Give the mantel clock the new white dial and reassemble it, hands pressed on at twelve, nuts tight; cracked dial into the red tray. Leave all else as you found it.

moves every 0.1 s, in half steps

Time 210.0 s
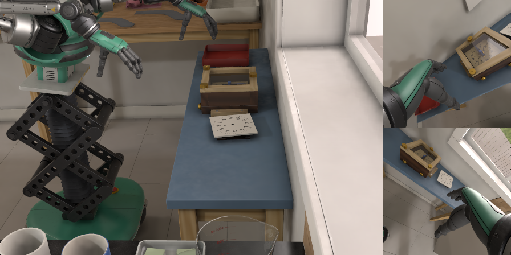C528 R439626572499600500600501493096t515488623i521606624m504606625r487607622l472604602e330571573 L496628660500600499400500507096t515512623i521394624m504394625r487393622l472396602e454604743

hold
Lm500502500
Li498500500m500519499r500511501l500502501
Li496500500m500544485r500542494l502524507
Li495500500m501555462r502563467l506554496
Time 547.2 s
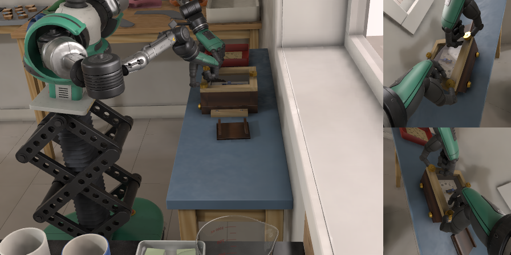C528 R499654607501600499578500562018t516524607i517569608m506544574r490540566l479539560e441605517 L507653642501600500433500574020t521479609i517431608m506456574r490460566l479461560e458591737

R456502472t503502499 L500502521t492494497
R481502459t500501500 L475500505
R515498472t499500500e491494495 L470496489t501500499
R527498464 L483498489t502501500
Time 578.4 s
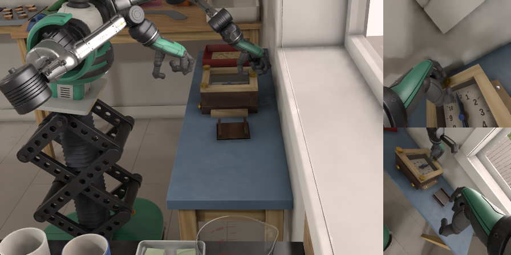C528 R479629565500600499597500526032t515515608i515580609m506543574r490540566l478540559e396605503 L541654619499600499401499488016t517475607i517432607m507456574r490460566l479461559e478592695

L495498497502390499500i500499500
L496498495502392499500
L496498495502430499500
L497498500502472499500
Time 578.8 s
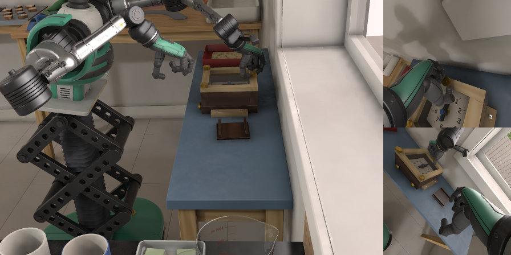C528 R479629564500600499597500526032t515515608i515580609m506543574r490540566l478540559e396605503 L541654619500600500426500433017t517475606i517431607m507456574r490460566l479461559e479594676

hold
hold
Lt500497500i500503500
Lt500495500i500505500
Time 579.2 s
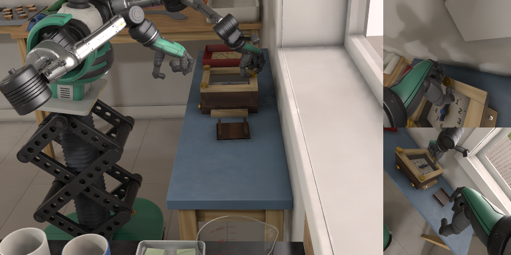C528 R479629565500600499597500526032t515515608i515580609m506543574r490540566l478540559e396605503 L541653619500600500426500432015t517474607i517432608m507456574r490460566l479461559e478594675

L500502500
Li500505500
Lt500502500i501505500
Lt500499499i500503499
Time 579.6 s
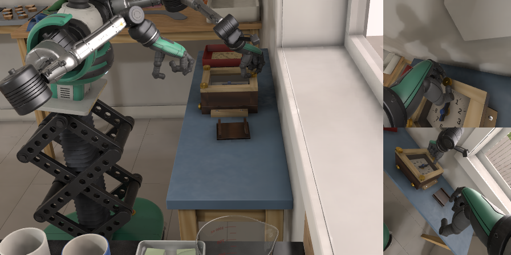C528 R479629565500600499597500526032t515515608i515580609m506543574r490540566l478540559e396605503 L541654619500600500426500432011t517473607i518437608m507456574r490460566l479461559e478594675

Lt501491496i502509495m500500497r500500498l500500498
Lt502484492i503514491r500500497l501500497
Lt502483492i503515491m500500497
Lt502481491i503518490m500500497r500500497l501499497
Lm500500497r500500497
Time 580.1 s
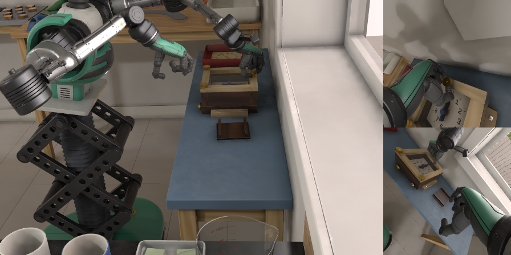C528 R479629565500600499597500526032t515515608i515580609m506543574r490540566l478540559e396605503 L541654619500600500426500432009t518471606i518437608m507456570r490460563l479461556e478594675

L500500500500502500500m500500497l500500498
L502500499500510500500m500500497r500500497l500500498
L503500497500546500500e502484543
L504502499498584501500m500500497r500499497l500499498
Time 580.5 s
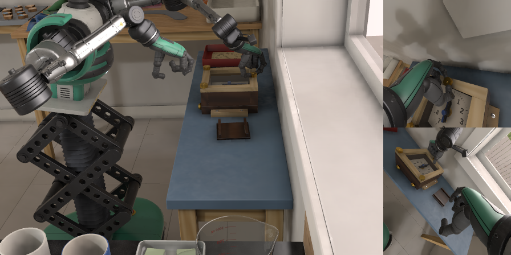C528 R479629565500600499596500526032t515515608i515580609m506543574r490540566l478540559e396605503 L541654619500600500418500443008t518470606i521437608m507456567r490460559l479460553e479593679

L504502499498606501500e498488601
L504502499498610501500m500500497l500499498
L503502497500610500500m500499498r499499499
L502502496500608500500e491520570
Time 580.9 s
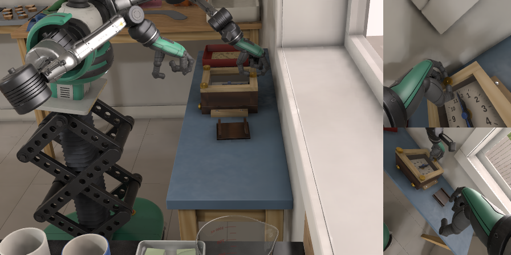C528 R479629565500600499596500526032t515515608i515580609m506543574r490540566l478540559e396605503 L542653620500600500401500516009t519470607i521437608m507456563r490459557l478459551e478593699

L502502496500602500500
L499502496498594501500r500499499l500499500
L499502496498590501500
L498502494498590501500
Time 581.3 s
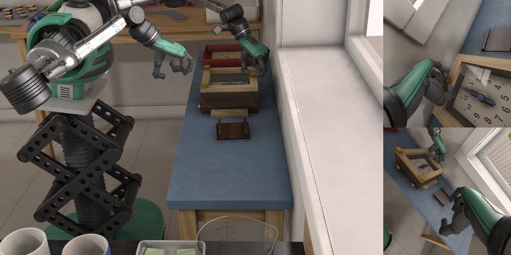C528 R479629565500600499597500526032t515515608i515580609m506543574r490540566l478540559e396605503 L542653619500600500434500575009t522471607i520437608m507455563r490458556l478458551e477600706

L496502495500584500500
L493502495497556500500
hold
hold
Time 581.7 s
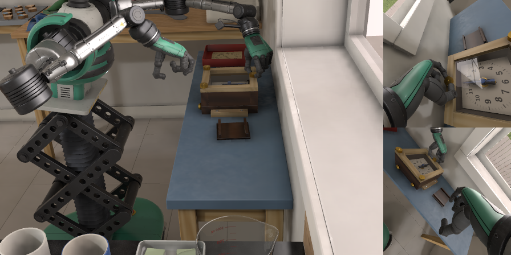C528 R479629565500600499597501526032t515515608i515580609m506543574r490540566l478540559e396605503 L543653619501600499466501594009t526470607i519436609m507455563r490458556l478458551e478606703

L492504496501504502500t492482490i502520487r500499500
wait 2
L493502498t494486493i502515491
Lt498495498i501506497
Lt500501500i501500500
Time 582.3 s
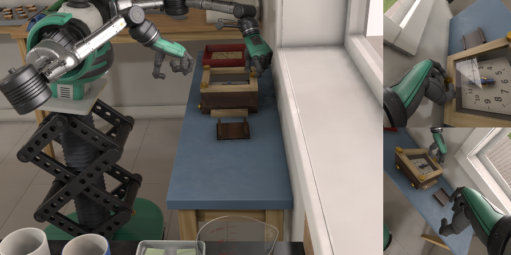C528 R479629565500600499597500526032t515515608i515580609m506543574r490540566l478540559e396605503 L543653619501600499467501594009t526470607i518436609m507455563r490457556l478458551e478606703

L493500498t501502500i501499500
Lt500503500i500498500
Lt500503500i500497500
Lt498505500i499493499m500500502r500501501l500501501
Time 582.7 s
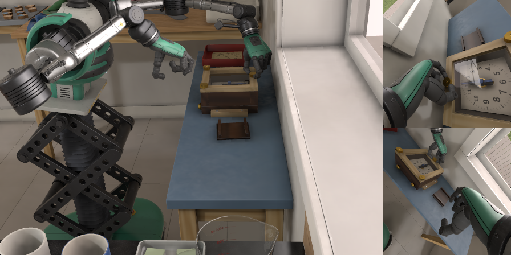C528 R479629564500600499597500526032t515515608i515580609m506543574r490540566l478540559e396605503 L542653618500600499468501595013t526473607i519434609m507455563r490457556l478458551e478606703

L501496502t495510501i498489499m500501505r500501502l500500503
L500482500t492512502i497488500m500500506r500503504l500501504
L498464501t493508501m500500506r500502506l501502506
L494458508500496500500m500500506r500500504
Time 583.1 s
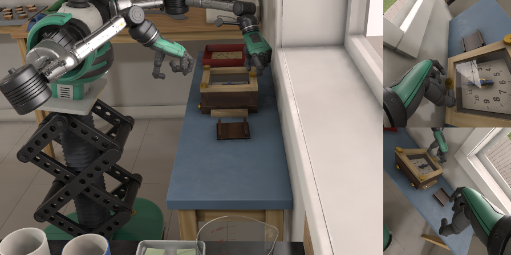C528 R479629565500600499597500526032t515515608i515580609m506543574r490540566l478540559e396605503 L542649619500600499468501595031t519485608i516421609m507456569r490460561l478459556e478605703

L484460518500492500500t498501500i500499500m500501505r500500503l500500502
L467468541500486500500t499500500r500500502l500500502
L450476562500478500500t499500500r500500502
L441480576500474500500t499500500r500500502
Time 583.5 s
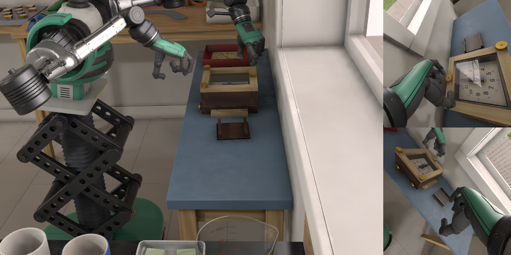C528 R479629564500600499596500526032t515515608i515580609m506543574r490540566l478540559e396605503 L536643627501600500459501591032t516486608i516420609m507457574r490460564l478460559e474601715

L435480578501472502500r500500502l501501501e448474593
L433478579501472502500
L433478579501472502500
L433478579501472502500
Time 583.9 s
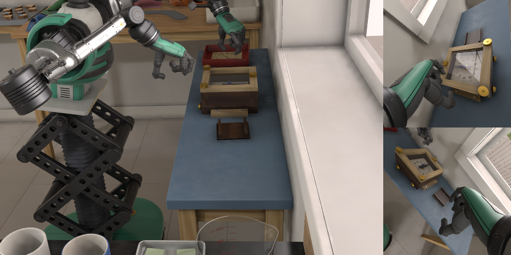C528 R479629565500600499597500526032t515515608i515580609m506543574r490540566l478540559e396605503 L522638643501600500441501581032t516485608i516420609m507457574r490460566l479461560e462597734

L435480581501472502500
L436480580500472503500
L436478580500472503500
L435478581501472502500
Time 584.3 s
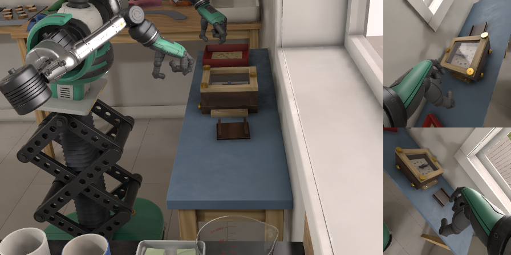C528 R479629565500600499596500526032t515515608i515580609m506543574r490540566l478540559e396605503 L509634660501600499426501567032t516485608i516420609m507457574r490460566l479461560e445598748

L433478579501472502500
L435480578501472502500
L439480577501472502500
L447482568501476502500
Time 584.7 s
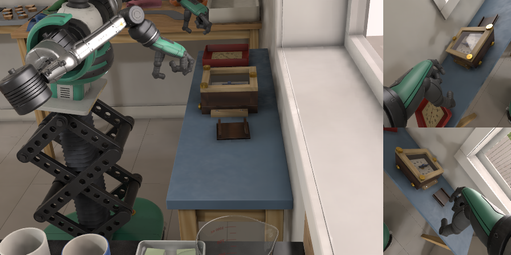C528 R479629565500600499597500526032t515515608i515580609m506543574r490540566l478540559e396605503 L495630676501600500414501550032t516485608i516420609m507457574r490460566l479461560e426602757

L457486552501482502500
L478492529
L493496511501496502500
hold
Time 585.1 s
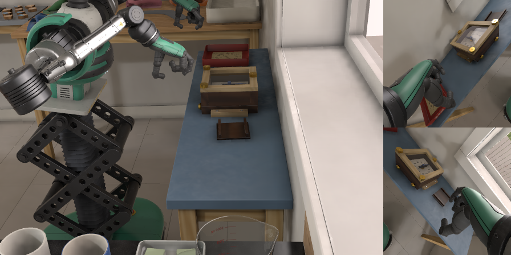C528 R479629565500600499597500526032t515515608i515580609m506543574r490540566l478540559e396605503 L489628684501600500410501543032t516485608i516420609m507457574r490460566l479461560e417604759

hold
hold
hold
hold
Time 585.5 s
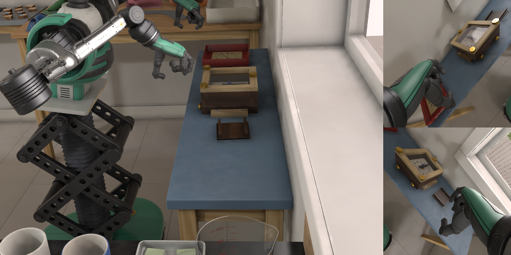C528 R479629565500600499597500526032t515515608i515580609m506543574r490540566l478540559e396605503 L489628684501600500409501542032t516485608i516420609m507457574r490460566l479461560e417604759

hold
hold
hold
hold
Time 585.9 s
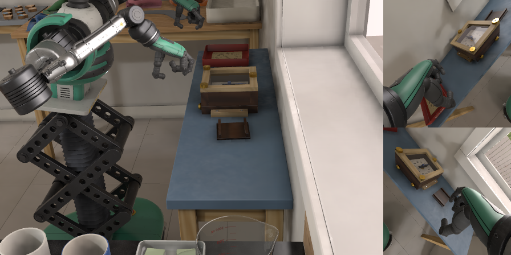C528 R479629565500600499597500526032t515515608i515580609m506543574r490540566l478540559e396605503 L489628683501600500409501542032t516485608i516420609m507457574r490460566l479461560e417604759

done
